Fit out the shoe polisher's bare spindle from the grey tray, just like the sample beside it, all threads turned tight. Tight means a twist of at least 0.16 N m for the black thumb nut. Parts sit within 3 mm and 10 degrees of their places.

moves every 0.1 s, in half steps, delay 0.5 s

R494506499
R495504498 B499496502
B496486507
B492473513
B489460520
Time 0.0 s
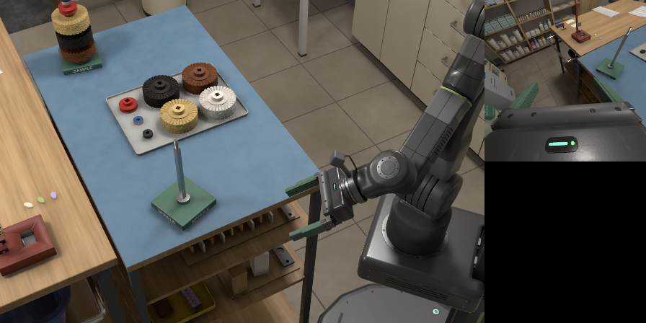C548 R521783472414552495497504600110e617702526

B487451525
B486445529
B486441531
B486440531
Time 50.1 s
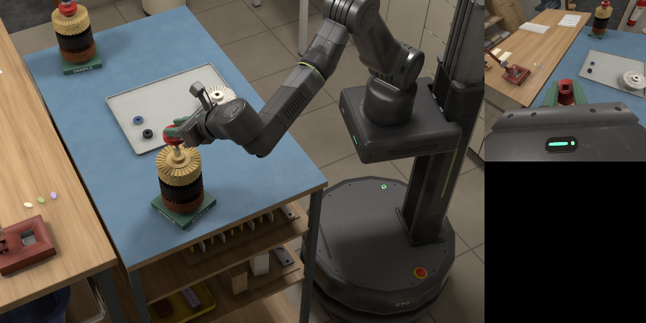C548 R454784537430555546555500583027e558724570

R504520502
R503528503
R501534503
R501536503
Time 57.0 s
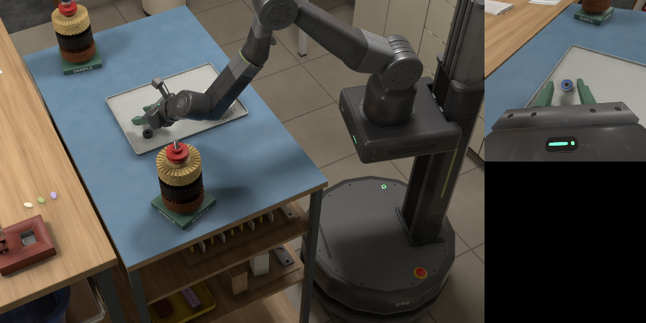C548 R419848614429556542551500586046e516745605

hold
hold
R502498501
hold
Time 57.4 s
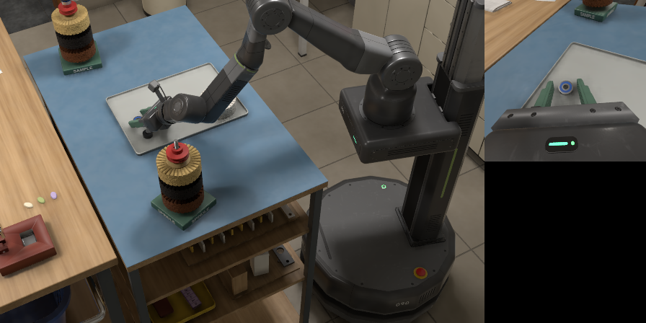C548 R416852616429556542551500586046e513749606

R502498501501500503460
R502498501501500503460
R502498501500500500460
hold
R503498499500500500467
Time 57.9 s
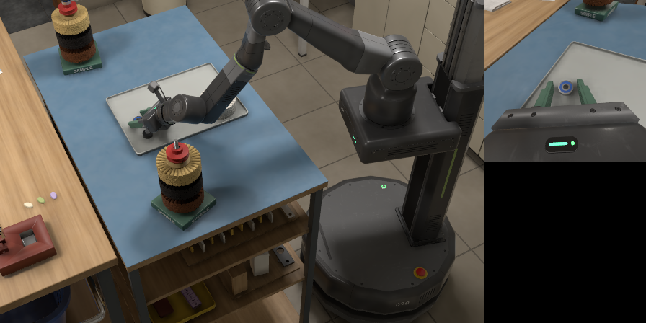C548 R416853616429556542551500586046e513749606

R503498499
R502496501
R502484501
R503466499
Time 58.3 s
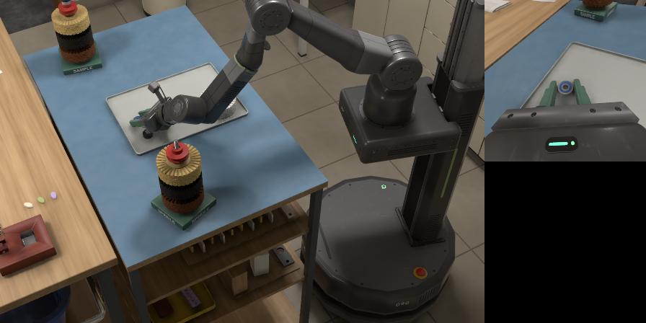C548 R416853616429556542551500586028e513750606

R508444486
R517428471
R528422451
R534422434
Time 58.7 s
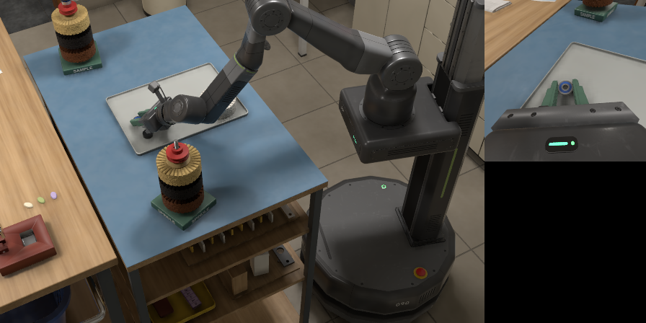C548 R416852616429556542551500586028e513749606

R538424429
R539424427
R539424427
R537424427
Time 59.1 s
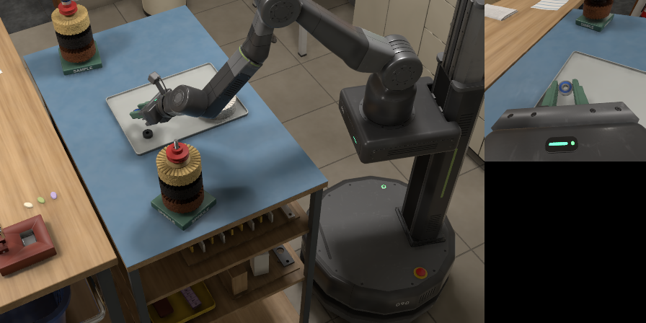C548 R418840611428556542551500586028e518742604

R536422428
R538422429
R538424429
R539424427
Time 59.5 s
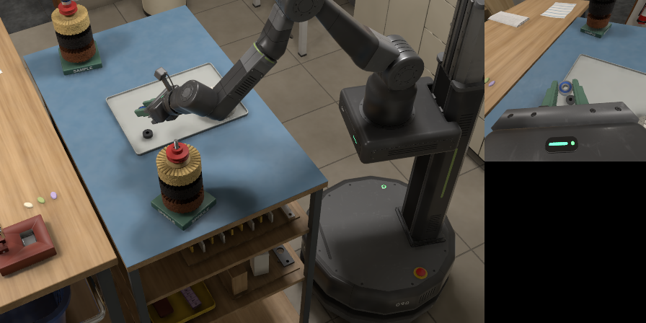C548 R426824596428556542551500586028e530732596

R539424427
R539426427
R541440422
R544452415
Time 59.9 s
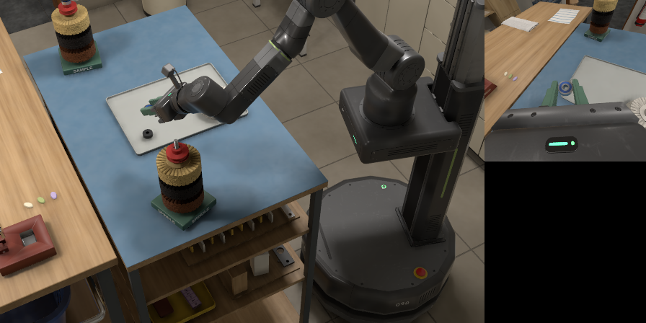C548 R434808580429556542551500586028e542725589

R547468409
R546482411
R540496424
R532504442
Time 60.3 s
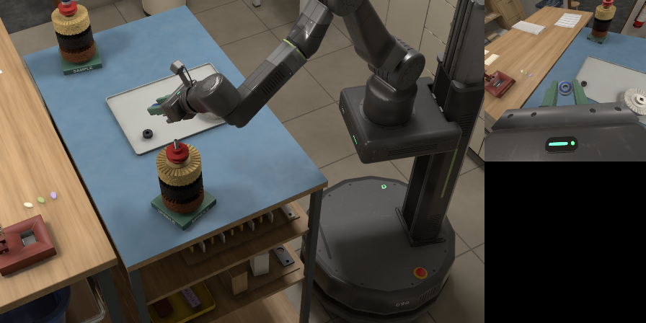C548 R442792564429556542551500586028e551720584

R520510465
R512512483
R504508495
hold
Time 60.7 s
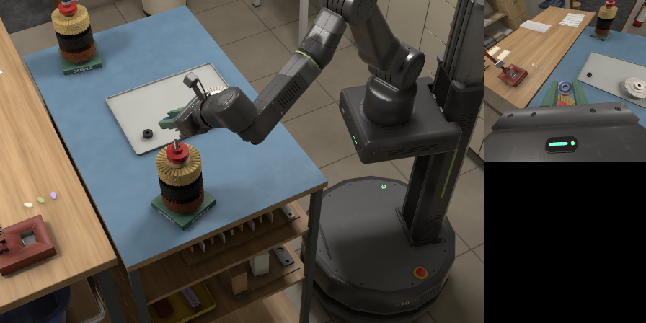C548 R451786544429556542551500586028e557721576

R501498503
hold
hold
hold
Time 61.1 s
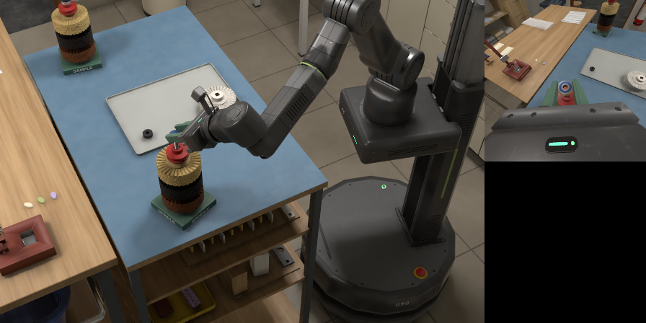C548 R455789537429556542551500586028e558723571

R502498505
hold
R502496505
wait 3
R501504503
R501510503
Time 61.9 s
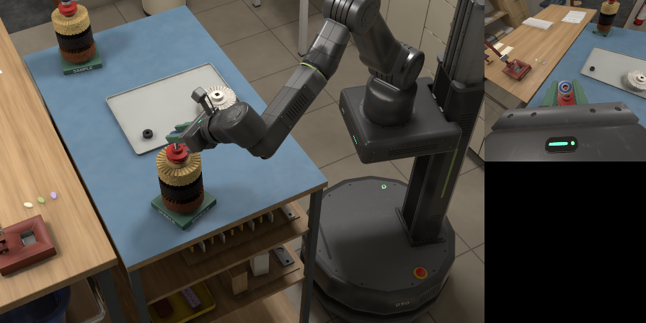C548 R455789537429556542551500586028e558724571

R501514503
R501514503
R501512503498500499500
R501512503
R501510503499500497500
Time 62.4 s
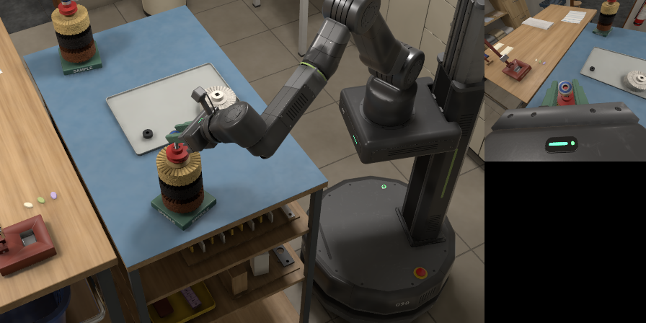C548 R455789537429556542551500586028e558724571

hold
hold
R498516504
R498524504497500497500
